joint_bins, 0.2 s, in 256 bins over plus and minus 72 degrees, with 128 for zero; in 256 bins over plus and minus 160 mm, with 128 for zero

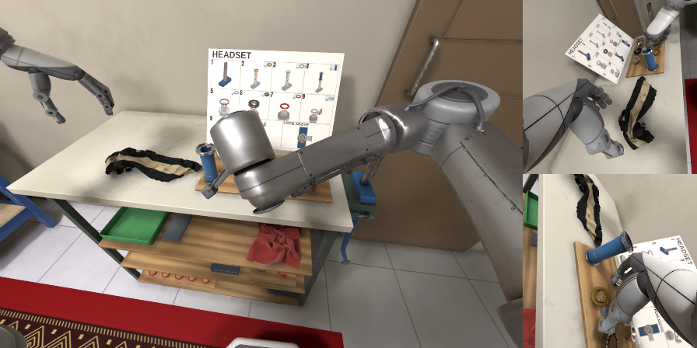R joints 93 29 -79 130 46 -94 72, 513 90 46, 31 -26 -91, 74 67 6, 33, tips 14 16 125, 16 85 126, 7 47 80, -11 44 71. L joints 52 96 -24 98 121 -80 -26, 554 481 177, 0 0 -100, -64 77 0, 81, tips 11 -2 134, 25 -100 136, 7 -100 135, -11 -100 131. Torso joints 482. Base. Head 5 42. Camera 137 9 391, 74 6 -67, 9 -100 0

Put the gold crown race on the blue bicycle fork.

127 127 124 127 125 130 125 71 128 129 128 128 126 128 128 128 128 128 128 128 128 128 128 128 128 128 128 200 128 128 128 128 128 128 128 128 128 128 128 128 128 128 128 128 128 128
